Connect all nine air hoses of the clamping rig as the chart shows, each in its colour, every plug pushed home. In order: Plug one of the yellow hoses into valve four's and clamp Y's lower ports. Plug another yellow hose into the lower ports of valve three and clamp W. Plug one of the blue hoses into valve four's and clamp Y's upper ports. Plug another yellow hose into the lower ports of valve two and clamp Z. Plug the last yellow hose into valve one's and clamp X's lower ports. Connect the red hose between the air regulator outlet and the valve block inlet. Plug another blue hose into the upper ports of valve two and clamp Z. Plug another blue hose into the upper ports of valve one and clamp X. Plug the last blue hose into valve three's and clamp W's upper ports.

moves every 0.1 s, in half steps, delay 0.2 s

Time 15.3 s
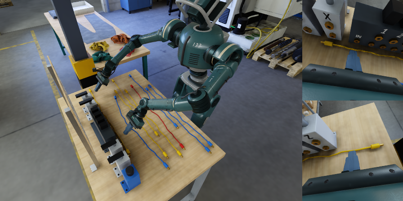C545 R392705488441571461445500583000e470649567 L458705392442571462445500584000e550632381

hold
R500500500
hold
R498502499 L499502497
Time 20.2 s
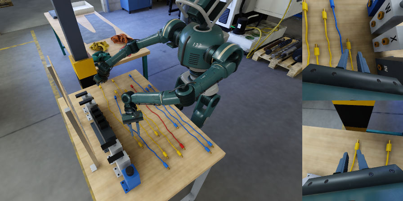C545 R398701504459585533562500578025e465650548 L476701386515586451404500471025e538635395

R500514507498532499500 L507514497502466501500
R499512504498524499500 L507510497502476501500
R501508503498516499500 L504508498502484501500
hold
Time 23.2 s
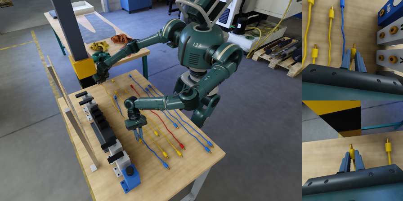C545 R397703512461586532573508568013e466650552 L482703381514587452409492460014e543635389

R536476481489464505500 L494474546498538511500
R539482478488464507500 L493482551498538513500
R543486475487462506500 L494486553500536514500
R544486476488462504500 L493484555501536513500
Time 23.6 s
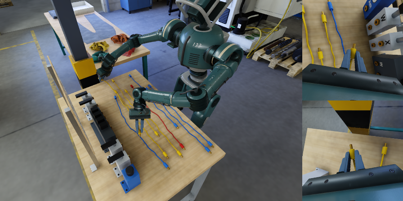C545 R402694509450585514552516584013e469647566 L481694388493585449402483486014e549629382

R544486474489464502500 L490488556502536511500
R540490469487464501500 L484492557502538511500
R532502454487464501500 L468500556504538512500
R526512438487464501500 L450510558504536512500
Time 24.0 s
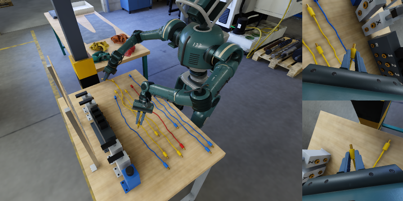C545 R412691503446583490523527594013e474642578 L479691401469583455405473516014e552627379

R521524421486462500500 L432524560504536512500
R517530413486462500500 L422532561506538513500
R516532410487464498500 L419532561507538512500
R516532407487464498500 L418532563507538512500
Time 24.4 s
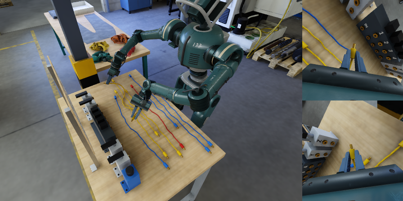C545 R417693491450581470500534594013e474644577 L470693412453581466414466537014e549630382

R516532407485462497500 L417532565508538513500
R516532410486462496500 L418532563509538511500
R513530415488466497500 L422530556511536509500
R505528420488468497500 L426530547509534508500
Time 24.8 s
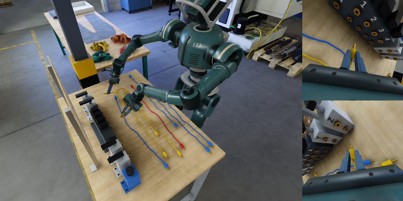C545 R421700472462578450476543587013e472651568 L452700425439578485430457557014e542635390

R488526435491474496500 L432528523507528507500
R475524447492478497500 L440526504507522504500
R473516465496486499500 L456518490505514503500
R479510481498492499500 L473510487
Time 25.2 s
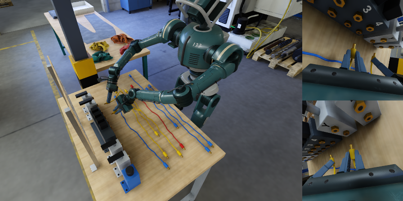C545 R421707454480574436457552574013e469656552 L435707434434574507449449569014e535641402

R488504492 L488502490502502501500
R497500498
L500502500500500500500
L500500500
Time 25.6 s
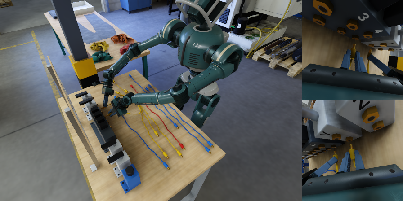C545 R417709450484574434454553571013e468657548 L430709432433573511454447571014e533642405

L500500500
hold
hold
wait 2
R493500496499500502500 L492500495499498502500
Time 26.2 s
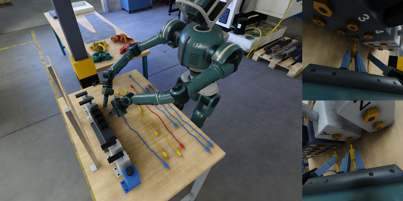C545 R417709450484574434454553571013e468657548 L430709432433573511454447571014e533643405

R486500488498500503500 L483500489
R481500485 L480500487
R481500485 L478500486
R478500486 L478500486
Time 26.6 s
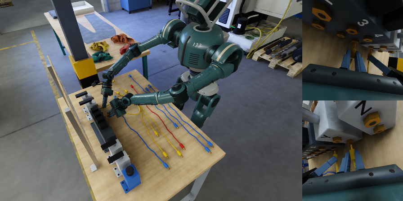C545 R415709449483573434453553570013e468657546 L428709430433573511453447571014e533643407

R472500484 L476500482
R470500483 L473502480
R470500483 L474502481
R473500482 L474502481
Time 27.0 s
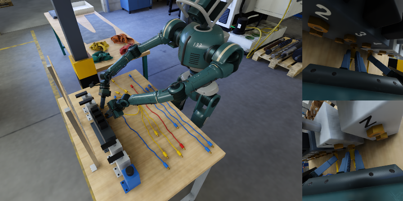C545 R412709447485574434453553570013e468657540 L424709428434574512453447571014e531645414

R479500488 L483502486498498503500
R487500494 L491500492
R496500499 L498500499
R501500503 L504500501
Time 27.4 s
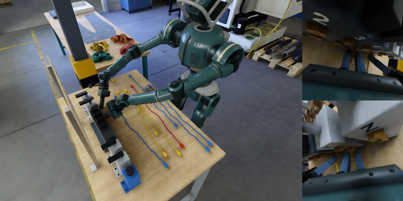C545 R412709446485574434453553571013e468657538 L424709428434574512453447571014e530646416

R505500503 L506500502
L506500502
L506500502
hold
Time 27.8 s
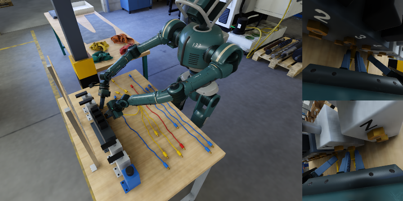C545 R412709446483573434453553570013e467657542 L424709428432573511454447571014e531644411

hold
R502500504500500500511 L506500502500500500511
R501500503 L504500501
L501498498
R498496499
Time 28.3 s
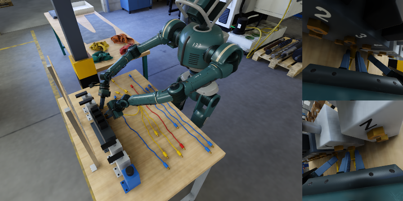C545 R412709447483573434453553570019e468657542 L424709428432573511454446571021e531644411

R503490509 L508490498
R510478521502502501500 L524478499498498499500
R515466539503508502500 L540464498497492498500
R519458548503514502500 L552458498498486496500
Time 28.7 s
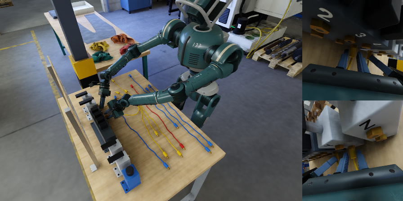C545 R412707448483573434453553570024e468657543 L425708428432573510454447571025e532644410

R521458555508522503500 L557458497494478494500
R523462553509528504500 L558462495491472492500
R519468551511532505500 L557468494491466492500
R517478554512534503500 L557474490492464490500
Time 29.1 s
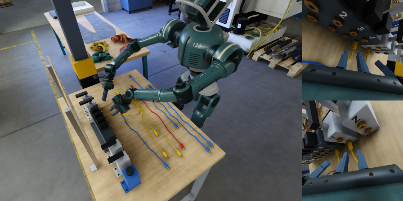C545 R416699458473575440461549578024e468652556 L436699428434575500444451567025e535634398

R511488555513534502500 L557486487492464490500
R505496558514534500500 L556494480491464489500
R501502560514536500500 L558502474492464487500e497484501
R498504561513536502500 L558504471494464487500
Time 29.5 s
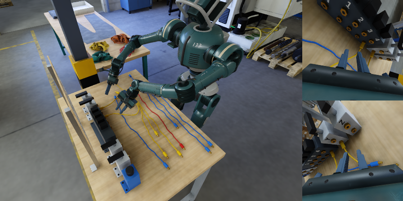C545 R419695471456579458483539590024e470648565 L450695425443579477424460550025e537628394

R499506559513534502500 L556506472494464487500
R498506561514534500500 L558506474494464487500
R500506562514534497500 L557506475497466486500
R501506563514536497500 L558506474497464486500
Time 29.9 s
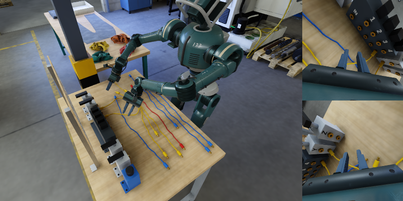C545 R419695484447582478507530595024e471647568 L462696419459582460410469530025e537626394

R503504562514536497500 L560506475497464486500
R501504560513534494500 L559506476500466486500
R503506562513534494500 L560506475500464486500
R503506562513536494500 L559506476500464486500
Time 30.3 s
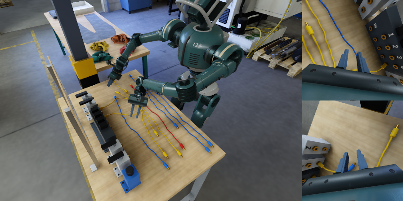C545 R419696496446584497529522593024e471647570 L473696414476584452403477509025e538627393

R504504560512534493500 L559504479502466487500
R504504560512534493500 L559504479502466487500
R504510560512536493500 L558510478502464487500
R506516559511536491500 L556518480503464488500
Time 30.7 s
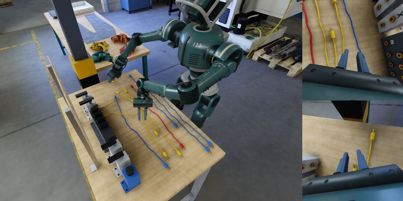C545 R420697509451586517553513584024e471646570 L486697409497586449402487484025e540628391

R505522554508532491500 L553524482505466489500
R507528548508530491500 L549528484505470489500
R506524535507524493500 L537524488504478491500
R503516521505514496500 L523516494502486494500
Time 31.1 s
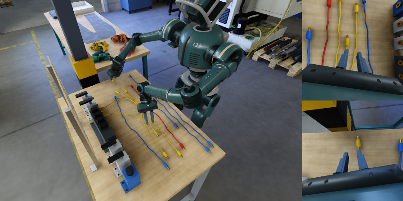C545 R421701521463587534572504569024e472647571 L497701405517587453409496460025e543631388

R502508511501506498500 L511508498501492498500
hold
L500500500
hold
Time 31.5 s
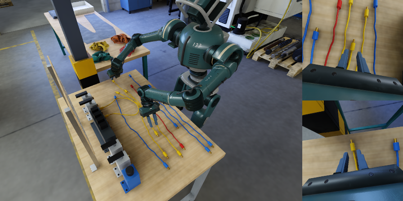C545 R422704525469587539579500562024e472648570 L502704404524587456413500451025e545633386

R499500502 L499500497
R497508505 L502508494
R493518507500502500500 L504518491
R490530512 L507530486
R487536516 L510538481
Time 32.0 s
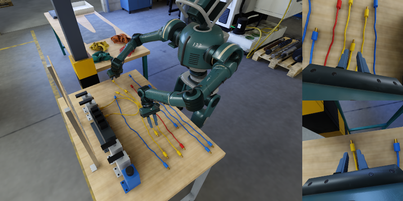C545 R421705526469587539579500562024e472648571 L502705403524587457413500451025e545634386

R486536517 L510538481
R488532514 L508532484
R492524512 L506522487
R496516507 L505516492
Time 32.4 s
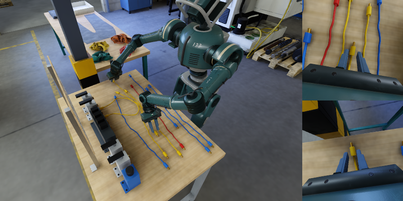C545 R419712529470587540579500561024e473649571 L504713400524587456413500451025e547637385

R498506503
hold
hold
R500500500500500500475 L500500500501500498475
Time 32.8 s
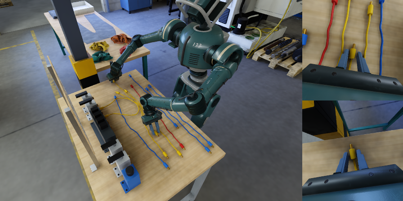C545 R418715530469587540579500561024e473650571 L505716398524587456413500451025e548638385

hold
L499500502500500500500
hold
L500500500
hold
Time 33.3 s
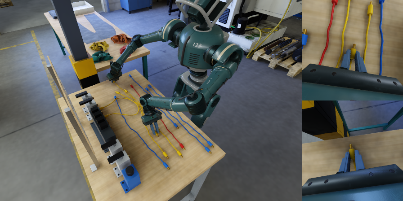C545 R418715530469587540579500561014e473650571 L505715398525587457413500451014e548638385

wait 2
R505486503 L505486503500502500500
R513468506500496500500 L511468509500504500500
R528446516499490502500 L524446518499510502500
R544434524499482502500 L539434528499516502500
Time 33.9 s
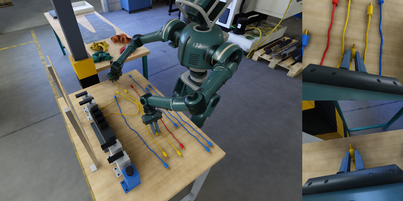C545 R418713530469587539579500562013e473650571 L505714399524587456412500452014e548638384

R561434535497474501500 L554434538498524503500
R568442538496470502500 L561442542498532503500e520454477
R563454517496466502500 L550452530498536503500e514442483
R551464488496462502500 L531464511498538503500e515448484
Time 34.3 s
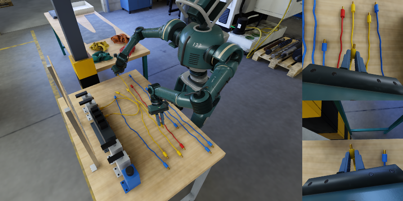C545 R428700536462587533568502573013e478640583 L514701405515587453406497465014e552631379

R529478445496462502500 L502476482501538503500
R513484411494460501500 L479484462499538504500
R505488391494462501500 L465486451499538504500
R503490387494462501500 L462490449499538504500e550490471
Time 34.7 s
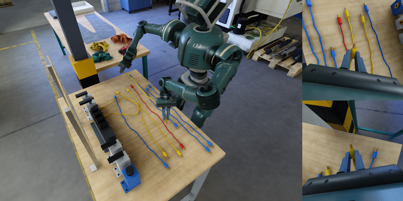C545 R437694530453586519546506588013e483632592 L519694406498587450400494493014e556621376

R504488385494462501500 L460488448501538506500
R504490385494462501500 L463490447501538506500
R503496387493462503500 L462494449501538506500
R505500386494464501500 L462498449501536506500
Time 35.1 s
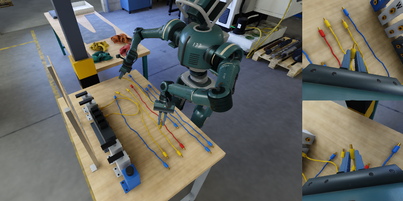C545 R438691506450586502520509598013e476641581 L511691395482587453403490520014e566618370

R505510386494466501500 L464510450501534506500
R504518385494470501500 L464520450501532506500
R507526385494470498500 L463526451502530504500
R507528387494472498500 L464528453502528504500
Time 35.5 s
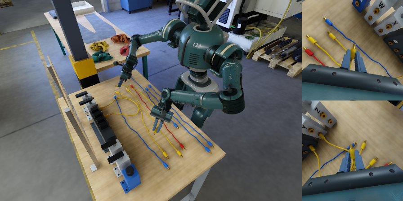C545 R439693479451586485492513599013e469650563 L502693383466586462413486547014e578617366

R506530389496472499500 L464528453502528504500
R507530387496472499500 L464528453501528503500
R507528387494472498500 L466530454503528502500
R506530389494472498500 L466530454503528502500
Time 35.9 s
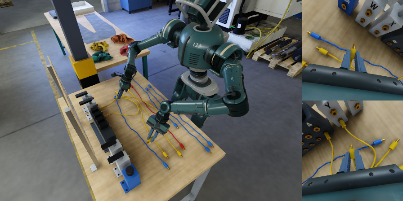C545 R440698458455586474474516595013e468655550 L495698374458585470423483562014e580619365

R502528396496474499500 L465528455503526502500
R496528401496474499500 L462528456502526504500
R481526420497478498500 L457524460501522503500
R471524442497484498500 L457520464501518503500
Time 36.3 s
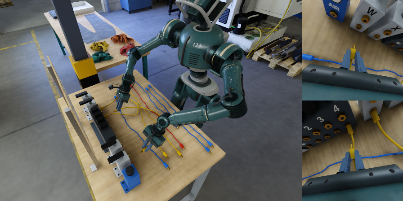C545 R441704435462585463456518588013e468658532 L487704364451585481437481575014e579622365

R471518464496490499500 L463516476502512501500
R476510482497494501500 L474510485500506500500
R487504494 L487504494e484502506
Le493496503
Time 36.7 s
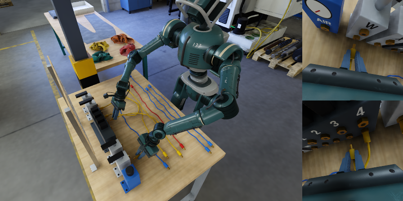C545 R436709424468585458447520582013e469657521 L479709358448585488446479581014e573625368

hold
R499500502
hold
hold
R491498496 L495498497
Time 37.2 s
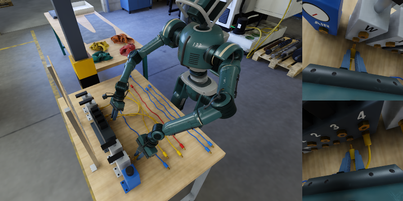C545 R435709423468585458446521582013e469657520 L478709357448585487446479582014e571625368

R482498491 L487498494
R478498486 L482500491500502500500
R478498486 L480500487
R477498485 L479500484500500500500
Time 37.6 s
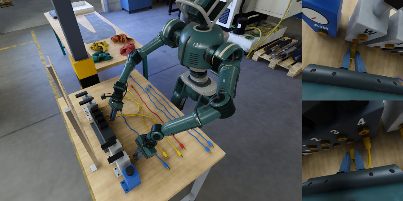C545 R433709422468585458446520582013e469656519 L476709356448585488446479582014e570626369

R470500483 L475500484
R471500483499502502500 L472500481
R469500482 L472502481
L473502482
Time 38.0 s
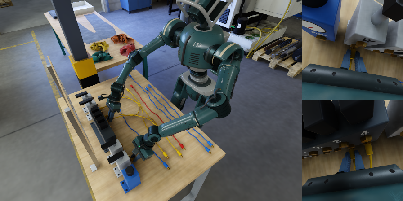C545 R430708420469586459446520582013e470655514 L474709354450586489446479582014e567628371

hold
R486500493 L490500493
R496500499 L498500499
R501500503 L502500501
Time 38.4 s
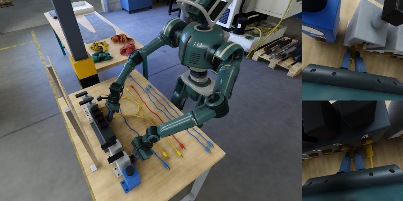C545 R429708419470586459447520582013e471654512 L473709354450586489446479582014e565629371

R502500504 L505500503
hold
hold
R501498503500500500511 L503500502500500500511
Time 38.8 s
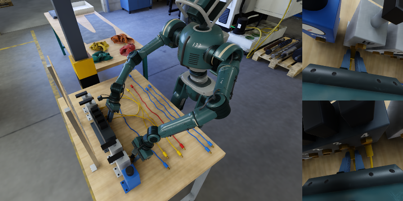C545 R429709419468585458447521582013e470655514 L473709354448585488446479582014e567628370

R499498502 L502500501
hold
L501498498
R506490506 L509488501
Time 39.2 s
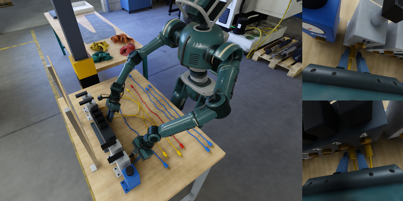C545 R429708420468585458447521582024e470655514 L473709354448585488447479582025e567628370

R513476516500502500500 L518474505500498500500
R522462529502508501500 L532460509500492500500
R525456535502516501500e489498536 L540456512498486499500e533452486
R526460541503524502500e493502529 L544462512497478498500e531452489
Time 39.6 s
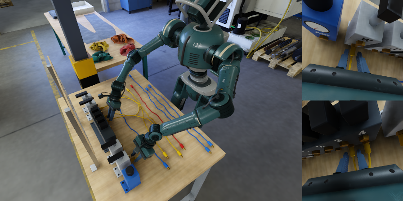C545 R432704423467585459449520583024e468654519 L477704355449585486444479581025e571623368

R526470544504532501500 L544470512498470496500
R524478544504536501500 L543476511498464496500
R519482544504538501500 L539480509498464496500
R510490543506540502500 L536486504497464498500
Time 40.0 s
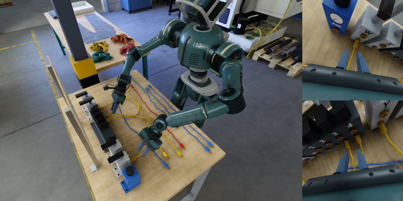C545 R436697431459585467464519591024e467654523 L485698358453585477432482571025e576617367

R504496538506538502500 L527494499497464498500
R496502536506536499500 L522500495498464496500
R490504537506538499500 L520504494499464494500
R489504538506538499500e498494492 L519504493498464496500
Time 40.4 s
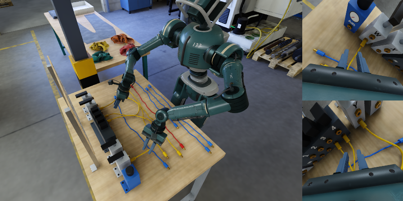C545 R438695439451585482491515598024e467654524 L492695358463585464415485551025e578614366

R492504538506538499500e494484494 L520504492498466496500
R491502539506538499500e492480495 L520504492499466494500
R490504537506538499500e491478492 L520504494501464496500
R490504537506538499500e491478492 L520504494501464496500e477498509
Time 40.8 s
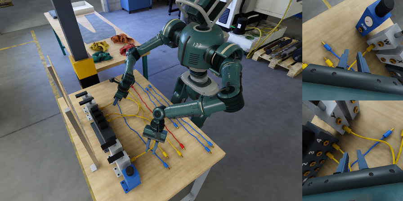C545 R436696448449586501522512597024e466652523 L497696356478586454404489525025e573615367

R493504536506538499500e493478493 L520504494498464496500
R494504539506538499500e493478496 L520504494499464494500
R493502536504536498500e493478496 L521504497501466496500
R493504536504536498500e493480496 L519502496501466496500
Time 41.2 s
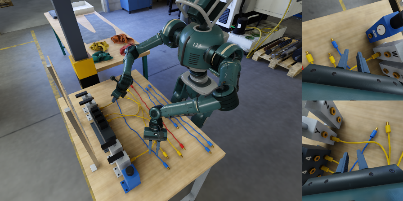C545 R435697455452586516545508589024e465649522 L501697355492586450400491501025e570615369

R495504537505538496500e495482497 L522504495501464496500
R495504537505538496500e498490496 L521504497501464496500
R496504536503538495500e497488498 L521504497501466496500
R496510536502538497500e497490498 L521510497501466496500
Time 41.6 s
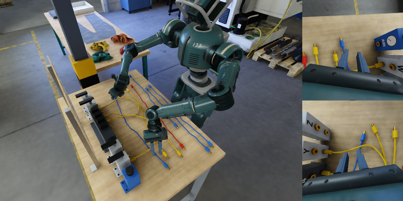C545 R433697463460586531567505574024e464644521 L505698355508587451403495476025e566616370

R494514534504538498500e501500498 L519516496502466497500
R496522531502536497500e502506497 L518524498502466497500
R498526525502532497500e505512496 L517526499502468497500
R498522521502524497500 L513524499502476497500
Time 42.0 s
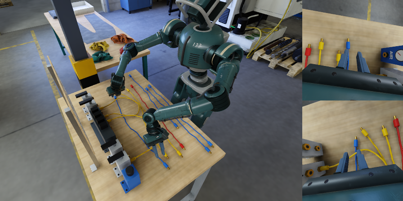C545 R432700470472586542585502552024e463643521 L509700354522587455412498452025e563618372

R501516513501516498500 L507514500501486498500
R500508507 L504508501
R499502502500502500500 L502502501500498500500
hold
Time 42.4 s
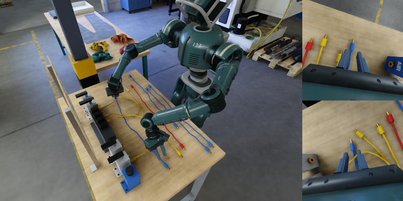C545 R432704474481586547593500538024e464645520 L512704354530587461421500439025e561622373

hold
R501496496 L502506497
R502492494 L503512495
R500502500 L507520490
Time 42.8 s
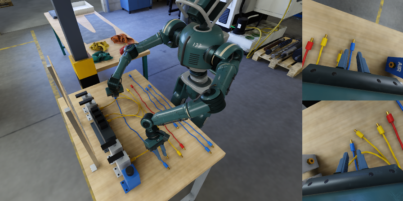C545 R432704474481586547593500538024e464645520 L512704354531587461421500439025e561622373

R496520509 L508524488
R491538521500502500500 L510526488500498500500
R489544524 L509526489
R490544522 L509526489
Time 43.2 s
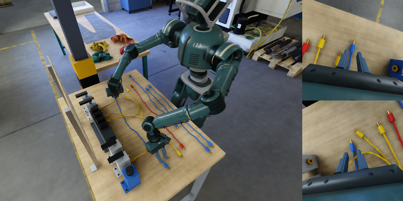C545 R431707476481586547593500537024e464647521 L514709352531587461421500438025e561625373

R492536519 L510526488
R496522509 L509522489
L505518492
R501504498 L502510497
